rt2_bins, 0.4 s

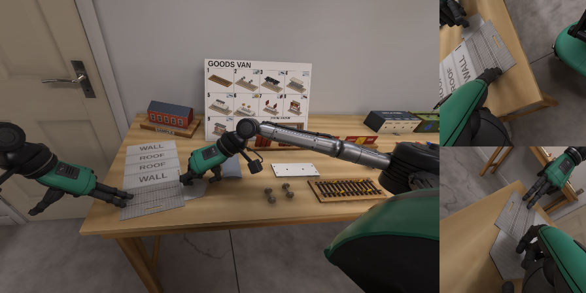R 454 -197 6, 13 5 -99, 21 97 8, 29, tips 16 16 107, 16 77 107, 6 44 74, -10 40 66, -21 39 59. L 510 106 15, 7 30 -95, 17 94 30, 96, tips 17 30 115, 28 -143 97, 5 -161 92, -8 -30 78, -19 -32 73. Base. Camera 135 -46 435, 65 -42 -63, -50 -87 7

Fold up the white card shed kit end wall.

0 128 129 124 128 128 128 178 128 128 128 128 128 128 128 128 128 128 128 128 128 128 128 128 128 129 128 128 128 0 128 128 128 127 125 126 127 129 129 128 128 128 128 128 128 128 128 128
